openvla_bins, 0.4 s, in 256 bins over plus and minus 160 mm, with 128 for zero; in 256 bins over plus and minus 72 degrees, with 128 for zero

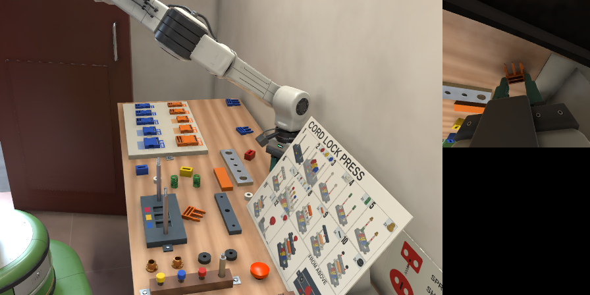R 165 91 1211, -9 93 37, 69 32 -65, 36. Base. Camera 681, 6 -88 -47

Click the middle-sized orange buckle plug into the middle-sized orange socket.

99 85 142 127 133 130 76 128 128 128
